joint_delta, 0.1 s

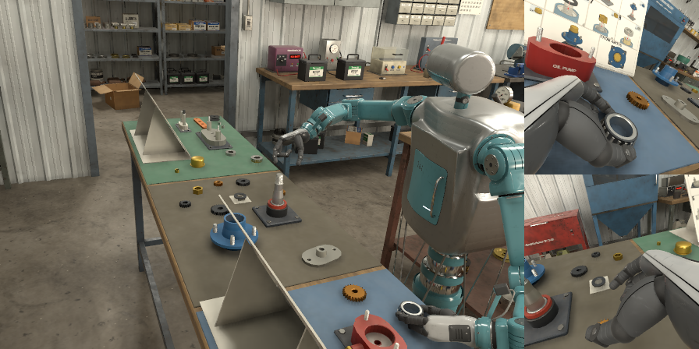R joints 71 64 -65 119 48 -42 99, 563 -177 113, 22 73 -64, 96 -29 0, 41, tips 15 8 125, 16 85 125, 6 44 75. L joints 4 32 48 84 97 -88 1, 405 466 8, 20 -90 -40, -98 -22 0, 32, tips 17 -14 125, 16 -79 126, 6 -44 68. Torso joints 260. Base. Camera 891 1153 657, -17 -90 -40, -99 16 6

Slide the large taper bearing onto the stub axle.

R500500500500500500500501t500500500i500500500m500501499 L499502502508501499510486t500482497i501518497m500500497 B500500500
